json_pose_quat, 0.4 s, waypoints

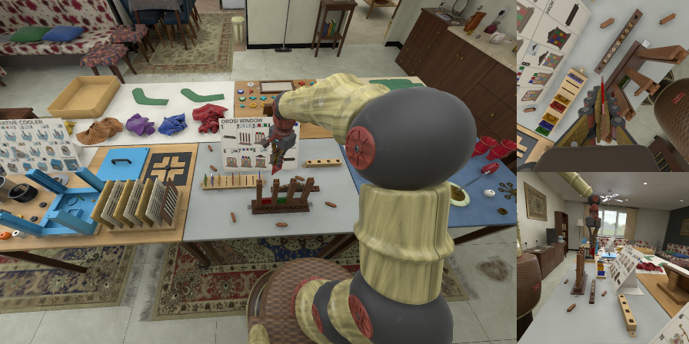R 510 118 276, 1 1 -100, -76 -65 -1, 3. Base. Camera 2 196 915, 58 0 -81, 1 -100 0
{"arm": {"position": [0.510, 0.118, 0.276], "rotation": [0.006, -0.908, 0.420, -0.002], "gripper": 0.003}, "base": [0.000, 0.000, 0.000]}

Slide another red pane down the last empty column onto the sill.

{"arm": {"position": [0.464, 0.038, 0.334], "rotation": [0.001, -0.776, 0.631, 0.000], "gripper": 0.000}}
